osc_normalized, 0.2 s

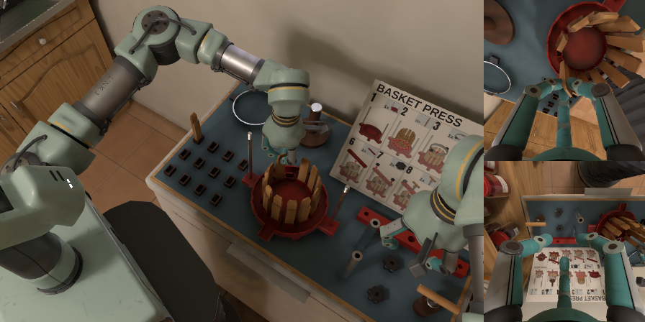R 488 -286 363, 0 0 -100, 23 97 0, 44, tips 0 -30 146, 26 15 146, -26 15 147. L 515 58 197, 0 0 -100, -23 -97 0, 5, tips 0 13 147, 7 -5 147, -8 -5 148. Base. Camera 141 -289 990, 31 42 -85, 78 -63 -3

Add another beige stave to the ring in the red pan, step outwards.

[0.000, 0.000, 0.000, 0.000, 0.000, 0.000, 0.38, 0.000, 0.000, 0.000, 0.000, 0.000, 0.000, 0.000, 0.000, 0.000, -0.003, 0.018, -0.013, 0.000, 0.000, 0.000, 1.00, 0.000, 0.000, 0.000, 0.000, 0.000, 0.000, 0.000, 0.000, 0.000, 0.000, 0.000, 0.000]
